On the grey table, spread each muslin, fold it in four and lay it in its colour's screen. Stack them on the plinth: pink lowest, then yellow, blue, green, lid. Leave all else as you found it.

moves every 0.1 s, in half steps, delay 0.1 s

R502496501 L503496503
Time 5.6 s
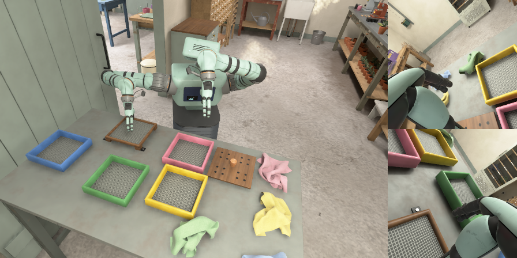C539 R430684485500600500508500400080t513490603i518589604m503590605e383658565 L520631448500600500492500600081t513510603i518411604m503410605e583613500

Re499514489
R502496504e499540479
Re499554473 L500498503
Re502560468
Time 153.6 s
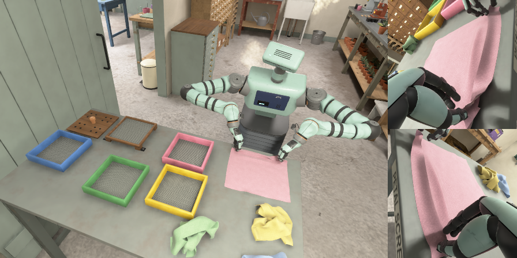C539 R569707470500600500535500406021t513523605i516555607m503559606e503664538 L625704449500600500586500551021t514476605i518441605m503443606e720661458

Rt500496500m500503500 Lt500504500i500499500
hold
Lt500499500
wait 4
R500484503 L503486503
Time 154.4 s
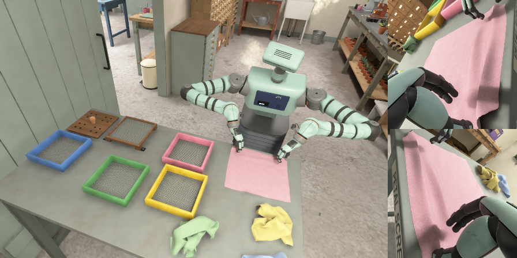C539 R569707470500600500535500406038t513514605i518564605m503565606e503664538 L625704449500600500586500551039t513486605i518435605m503435606e720660458

R500470503500498500500 L505474504
R502458501 L505462504499502502500
R502450501500498500500 L506454502
R500446503500498500500 L506450502500502500500
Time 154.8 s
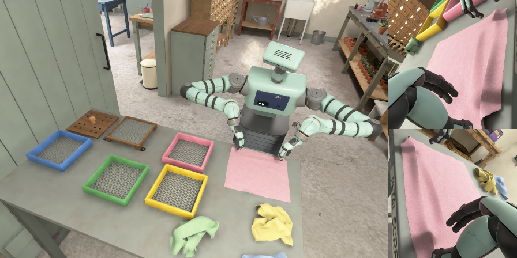C539 R570701470500600500536500407038t513514605i518564605m503565606e502661538 L626699449500600499587500550039t513486605i518435605m503435606e720658459

R500446503500498500500 L506452502
R499446502500498500500 L506452502
R500446500500498500500 L507450503502502501500
R502446501500498500500 L507450503
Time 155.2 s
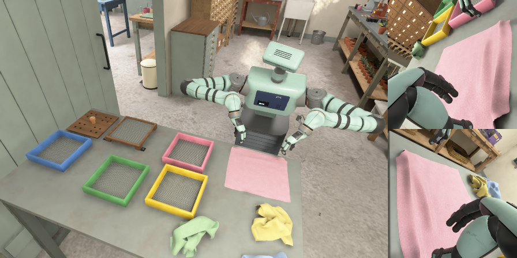C539 R569689471500600500537500407038t513514605i518564605m503565606e503653538 L627688449500600500587501549039t513486605i518435605m503435606e722650460

R500448503500498500500 L506452502500502500500
R500458503 L503462503
R499470502 L503474503
R500484500 L503486503
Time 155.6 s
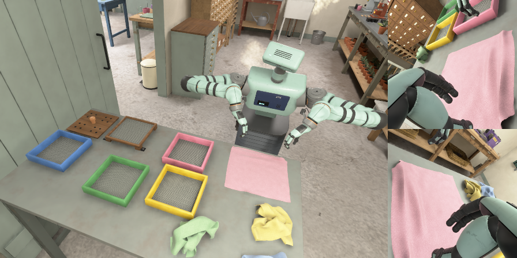C539 R569679471500600500538500408038t513514605i518564605m503565606e503648538 L628679450499600500588501548039t513486605i518435605m503435606e722646461

R502494501
hold
hold
L495508496500498500500
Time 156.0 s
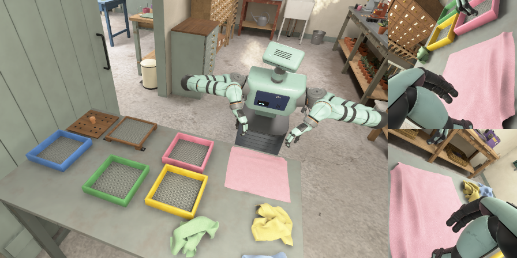C539 R569678470500600500538500408038t513514605i518564605m503565606e503648538 L628678450499600500588500548039t513486605i518435605m503435606e722646461

L488524490500496500500
L480538486500494500500
L475546483500492500500
L475548480500492500500
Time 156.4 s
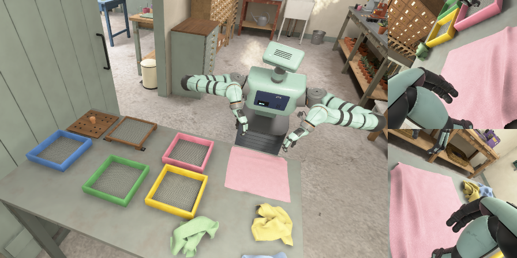C539 R569678470500600500538500408038t513514605i518564605m503565606e503648538 L625685447500600500586500551039t513486605i518435605m503435606e720649459

L475550480498492499500
L474550481498492499500
L474548481500492500500
L479544485500494500500
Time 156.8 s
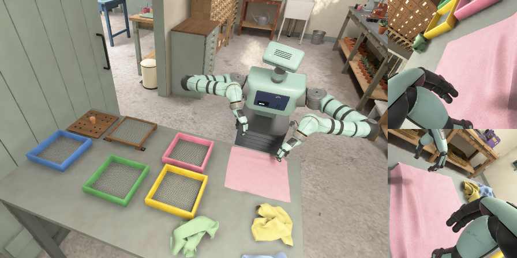C539 R569678470500600500538500408038t513514605i518564605m503565606e503648538 L619696442501600501583499556039t513486605i518435605m503435606e713656456

L485540490
L491536495499498502500
L494532498
L497524500
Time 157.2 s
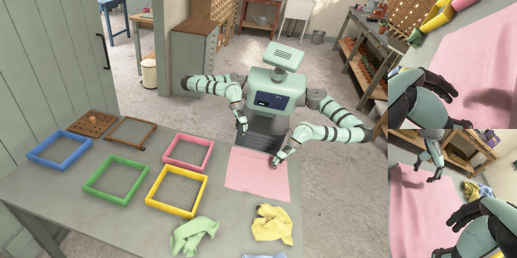C539 R569678470500600500538500408038t513514605i518564605m503565606e503648538 L616707440500600501581499558039t513486605i518435605m503435606e709664454

L499516502
L499510502
L502506501
L502504501
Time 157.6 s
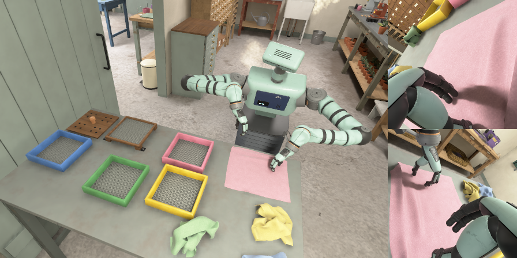C539 R569678470500600500538500408038t513514605i518564605m503565606e503648538 L615710440500600501581499558039t513486605i518435605m503435606e709666454

L502502501
hold
hold
L497500497
L492500494
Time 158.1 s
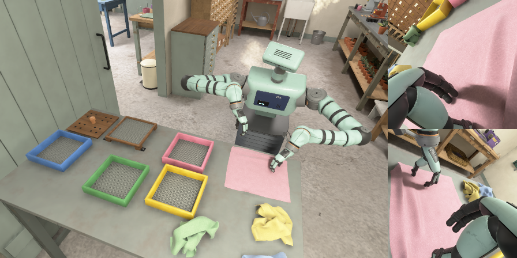C539 R569678470500600500538500408038t513514605i518564605m503565606e503648538 L615710440500600500581500558039t513486605i518435605m503435605e709666454

L489498488m500499500
L486498486
L484498485
L484498485
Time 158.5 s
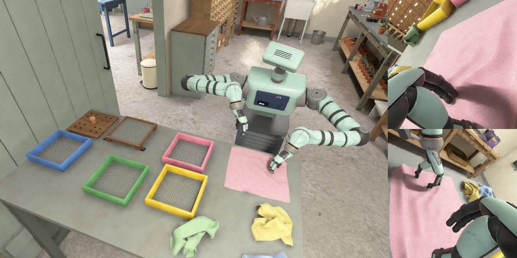C539 R569678470500600500538500408038t513514605i518564605m503565606e503648538 L613711437500600501581499558038t513486605i518436605m503436605e706667453

L484498485
L484498485
L484498485
L486498486m500499500
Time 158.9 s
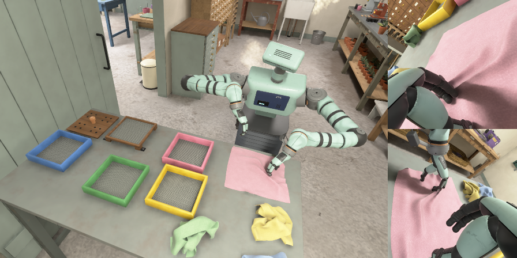C539 R569678470500600500538500408038t513514605i518564605m503565606e503648538 L609711433500600501581499558038t513486605i518436605m503436605e702667452

L489498488
L491498492
Li500499500
L500498500
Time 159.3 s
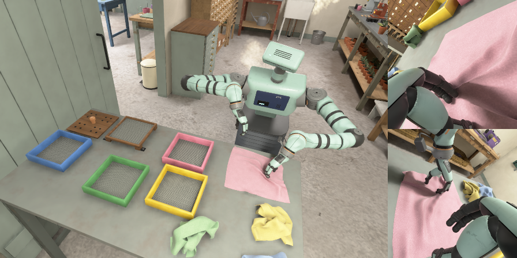C539 R569678470500600500538500408038t513514605i518564605m503565606e503648538 L606711430500600501581499558038t513486605i518436605m503435605e699668451

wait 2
L503492503t500494499i500505500m500505500
L506484505t500488499i500511500m500511500
L508476506t500488500i500512500m500512500
L510472510t500496500i500503500m500501500
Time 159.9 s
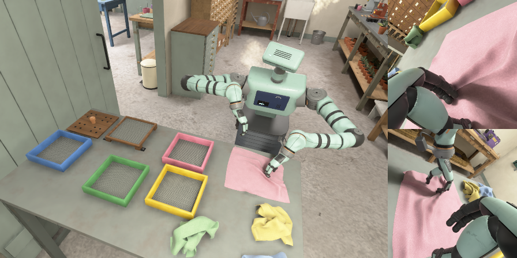C539 R569678470500600500538500408038t513514605i518564605m503565606e503648538 L606709430500600501581499558030t513482604i518440605m503439605e700667451

L516472515498502499500t501484496i500510497m500504498
L522472520t500498500i500503500m500503500
L530474527500504500500t501495499i500505499m500503500
L534476531500506500500t501489496i499509497m500506499
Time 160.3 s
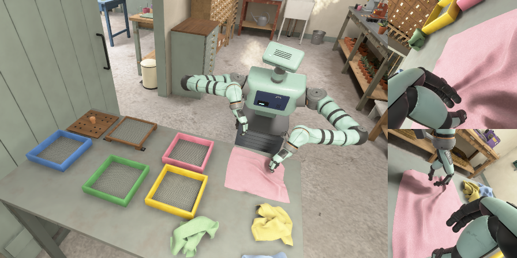C539 R569678470500600500538500408038t513514605i518564605m503565606e503648538 L610704433501600500582500558009t513469603i518450604m503446604e703663452

L538478533501506498500t500503501i500499501m500499501
L539478534501506498500t500494498i500503499m500503499
L538478536500506500500t499508503i501494502m500499501
L535478533502506501500
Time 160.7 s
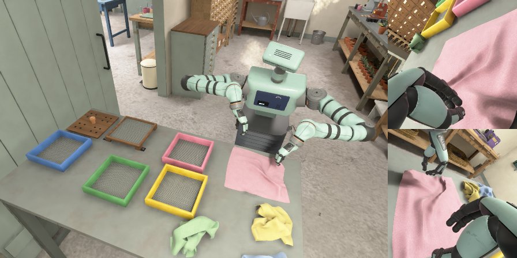C539 R569678470500600500538500408038t513514605i518564605m503565606e503648538 L619699441501600499584500554004t513467602i517453604m503449605e714659456

L528482525503504500500
L519486518501502498500
L510492510
hold
